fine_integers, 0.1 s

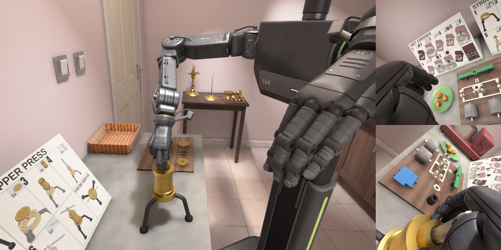R 474 -73 213, 0 -1 -100, 53 85 -1, 34, tips 14 17 105, 20 63 105, 5 65 106, -9 36 47, -18 35 43. L 453 345 473, 0 0 -100, -100 0 0, 81, tips 13 10 103, 18 -89 104, 3 -90 105, -11 -90 102, -24 -88 86. Base. Camera 669 479 599, -40 -82 -40, -91 42 4
47440,-7303,21349,-8661,-30177,93,3441,1397,1657,10466,1979,6252,10548,494,6463,10558,-858,3577,4668,-1815,3473,4273,45295,34461,47295,22201,-22197,-5,8060,1265,1037,10329,1774,-8906,10425,336,-8956,10524,-1054,-9011,10210,-2366,-8788,8574,0,0,0

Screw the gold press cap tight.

47564,-7329,21392,-8064,-30395,-26,3781,1393,1403,10465,1977,6446,10545,494,6652,10556,-888,3517,4717,-1759,3398,4363,45296,34458,47294,22209,-22206,-29,8060,1265,1037,10329,1774,-8906,10425,336,-8956,10524,-1054,-9011,10210,-2366,-8788,8574,-9,7,5
